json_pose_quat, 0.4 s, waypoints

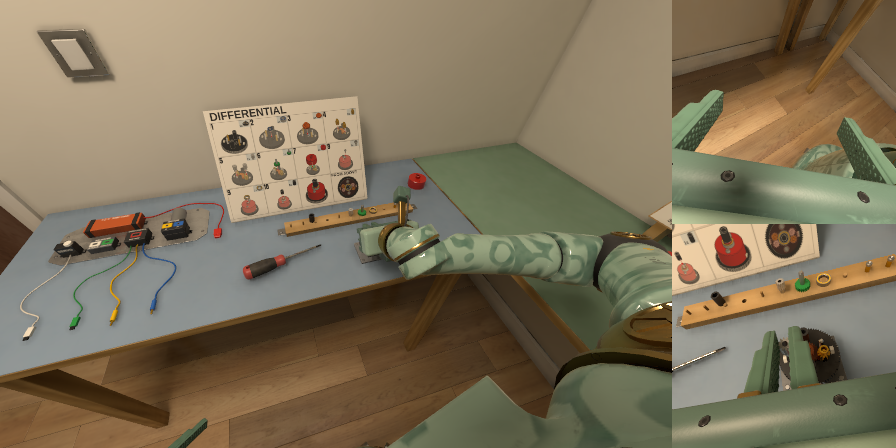R 490 -293 899, 81 -16 -57, -20 -98 -1, 11. L 290 134 698, 45 -73 -52, -82 -57 9, 110. Base. Camera 159 -37 1323, 63 -32 -71, -45 -89 0
{"right": {"position": [0.490, -0.293, 0.899], "rotation": [0.041, 0.880, -0.090, 0.465], "gripper": 0.011}, "left": {"position": [0.290, 0.134, 0.698], "rotation": [0.261, 0.781, -0.384, 0.418], "gripper": 0.110}, "base": [0.000, 0.000, 0.000]}

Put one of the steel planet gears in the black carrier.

{"right": {"position": [0.487, -0.295, 0.895], "rotation": [0.041, 0.881, -0.089, 0.463], "gripper": 0.009}, "left": {"position": [0.290, 0.135, 0.698]}}
